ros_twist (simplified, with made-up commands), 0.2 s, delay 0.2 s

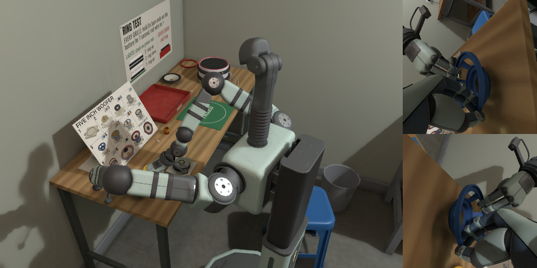R 461 98 64, 34 -17 -92, 44 90 0, 8, tips 13 29 104, 19 50 105, 6 49 105, -8 34 48. L 514 212 63, 34 -17 -92, 44 90 -1, 8, tips 13 -29 105, 20 -51 105, 6 -49 105, -8 -34 49. Base. Camera -292 818 1089, 46 -65 -61, -81 -58 1

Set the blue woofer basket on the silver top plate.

right_twist: {linear: {x: -0.011, y: -0.184, z: 0.030}, angular: {x: 0.00, y: 0.00, z: 0.39}}
right_gripper: {position: 0.000}
right_thumb: {thumb_x: 0.000, thumb_y: 0.000, thumb_z: 0.000}
right_index: {index_x: 0.000, index_y: 0.000, index_z: 0.000}
right_middle: {middle_x: 0.000, middle_y: 0.000, middle_z: 0.000}
right_ring: {ring_x: 0.000, ring_y: 0.005, ring_z: -0.004}
left_twist: {linear: {x: -0.059, y: -0.171, z: 0.030}, angular: {x: 0.00, y: 0.00, z: 0.39}}
left_gripper: {position: 0.000}
left_thumb: {thumb_x: 0.000, thumb_y: 0.000, thumb_z: 0.000}
left_index: {index_x: 0.000, index_y: 0.000, index_z: 0.000}
left_middle: {middle_x: 0.000, middle_y: 0.000, middle_z: 0.000}
left_ring: {ring_x: 0.000, ring_y: -0.005, ring_z: -0.004}
cmd_vel: {linear: {x: 0.000, y: 0.000}, angular: {z: 0.00}}
